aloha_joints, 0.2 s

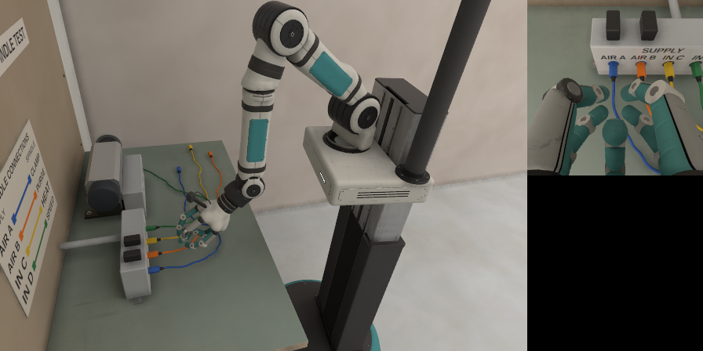R joints -20 43 135 11 -44 143, 543 142 161, 71 11 -70, -46 -67 -58, 25, tips 0 -24 147, 23 -8 147, 10 13 147, 12 -17 93, -16 -5 146. Torso joints 863. Base. Camera 477 909 904, -15 -82 -56, -99 14 7
[-0.347, 0.758, 2.350, 0.195, -0.769, 2.502, 0.16, 0.000, -0.024, 0.147, 0.023, -0.008, 0.147, 0.010, 0.013, 0.147, 0.012, -0.017, 0.093, -0.016, -0.005, 0.146, 0.863, 0.000, 0.000, 0.000]

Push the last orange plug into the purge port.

[-0.338, 0.758, 2.351, 0.183, -0.770, 2.506, 0.15, 0.000, -0.024, 0.147, 0.023, -0.007, 0.147, 0.009, 0.013, 0.146, 0.012, -0.017, 0.094, -0.016, -0.005, 0.146, 0.863, 0.004, -0.024, 0.000]
